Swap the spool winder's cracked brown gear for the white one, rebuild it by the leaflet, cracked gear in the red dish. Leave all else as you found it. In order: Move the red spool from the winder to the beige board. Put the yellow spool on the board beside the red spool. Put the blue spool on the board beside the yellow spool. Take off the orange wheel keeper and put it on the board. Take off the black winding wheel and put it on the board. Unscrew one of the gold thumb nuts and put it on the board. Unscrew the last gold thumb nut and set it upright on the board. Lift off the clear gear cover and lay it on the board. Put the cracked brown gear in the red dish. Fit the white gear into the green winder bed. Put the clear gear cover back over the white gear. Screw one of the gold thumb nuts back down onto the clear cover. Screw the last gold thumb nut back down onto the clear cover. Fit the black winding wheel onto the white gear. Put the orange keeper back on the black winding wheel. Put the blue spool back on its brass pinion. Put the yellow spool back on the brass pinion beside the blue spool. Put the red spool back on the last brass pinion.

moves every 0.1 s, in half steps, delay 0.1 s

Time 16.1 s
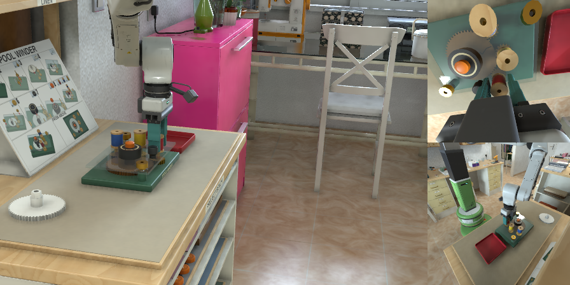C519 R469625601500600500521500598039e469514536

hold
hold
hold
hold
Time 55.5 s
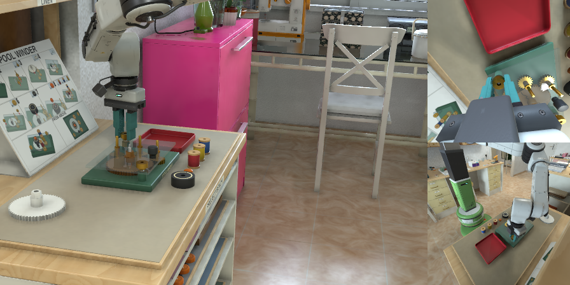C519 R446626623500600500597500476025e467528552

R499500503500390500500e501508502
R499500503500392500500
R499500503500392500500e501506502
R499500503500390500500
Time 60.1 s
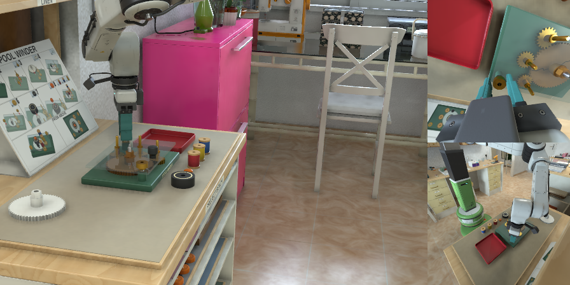C519 R446626623500600500504500400034e466526554

R500498500501612502500e498494501
R499500498500606500500
R500500500500568500500
hold
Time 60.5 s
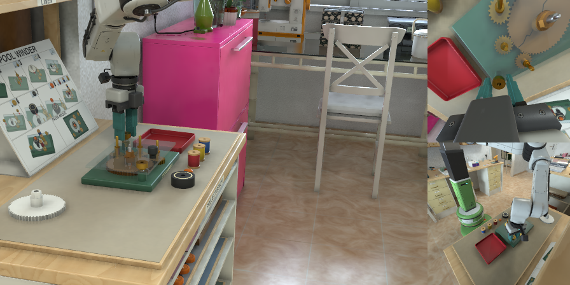C519 R446626623500600500432500426034e466525554

hold
R500498500500500500466
hold
hold
hold
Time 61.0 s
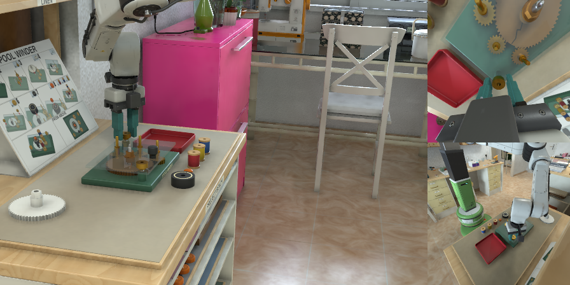C519 R446626623500600500429500429026e466525554

hold
R500500500
R500500500500492500500
R500500500500452500500e499498503
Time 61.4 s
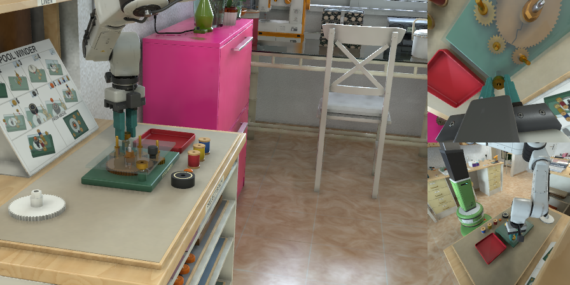C519 R446626623500600500431500428025e466526554

R500500500500412500500
R500500500500392500500e502506499
R500500500500388500500
R500500500500386500500e500502500
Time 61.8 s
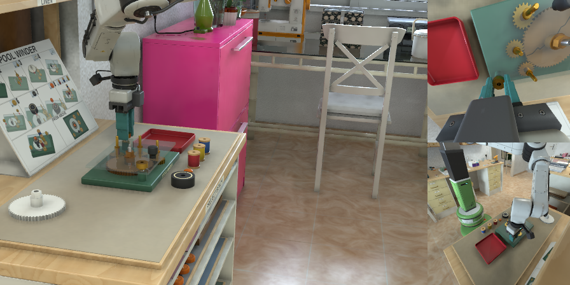C519 R446626623500600500507500400025e466526554

R500500500500386500500
R501500502500388500500e500502500
R501500502500388500500
R501500502500388500500
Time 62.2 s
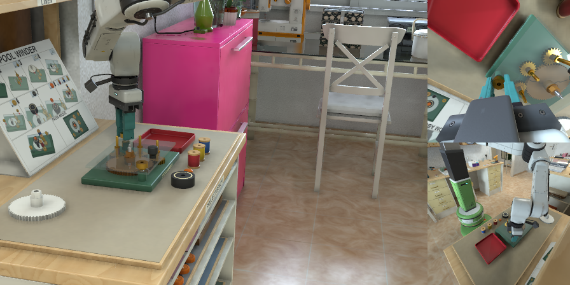C519 R446626623500600500579500439025e466527553

R501500502500388500500e502506499
R501500502500386500500
R501500502500386500500e502506499
R499500503500388500500
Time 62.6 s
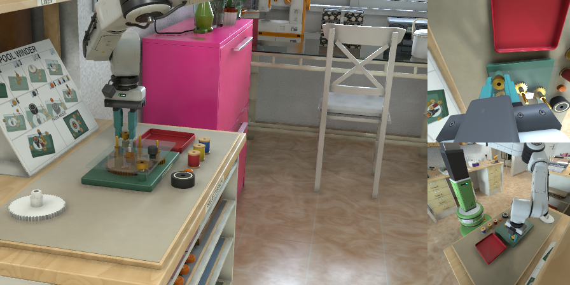C519 R446626623500600500598500518025e467529552

R498500501500388500500e502506499
R498500501500388500500
R498500501500388500500e502506499
R498500501500386500500
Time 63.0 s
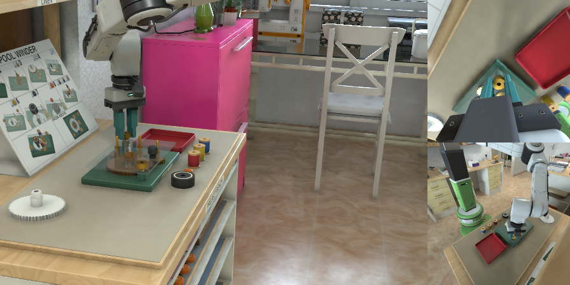C519 R447626623500600500553500585025e467530552

R498500501500386500500
R498500501500386500500e504510495
R498500501500388500500
R498500501500388500500e503510498
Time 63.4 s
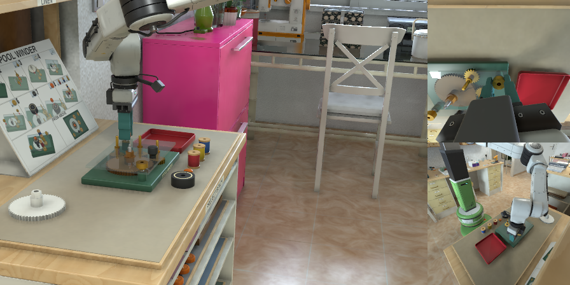C519 R447625623500600500483500599025e468533551

R498500501500386500500
R498500501500386500500e506512494
R497500499500388500500
R499500498500388500500e505514497
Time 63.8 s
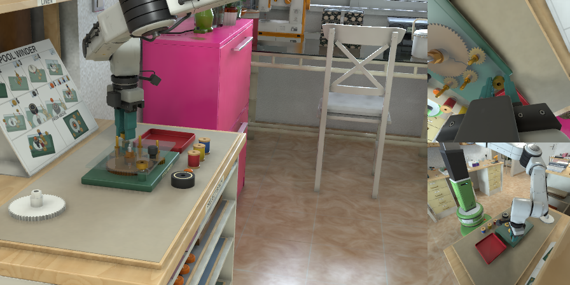C519 R447625623500600500415500553025e469535550

R499500498500394500510
R499500498500432500509
hold
hold
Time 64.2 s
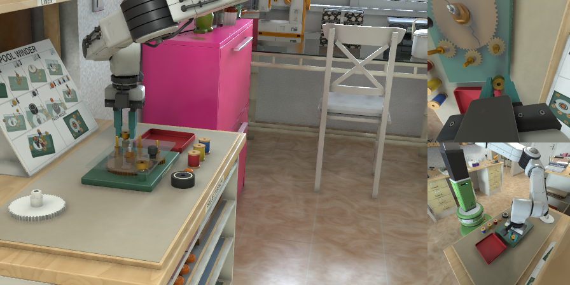C519 R446625623500600500400500505031e470538549

hold
R501498502500500500500
hold
hold
hold
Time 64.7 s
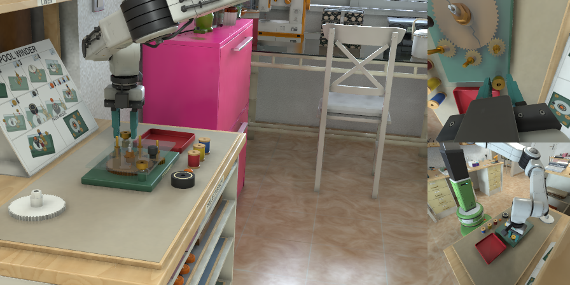C519 R446625623500600500400500505034e470538549

R500500500500546500500e495490503
R500500500500594500500
R500500500500612500500e493482507
R502500499500612500500
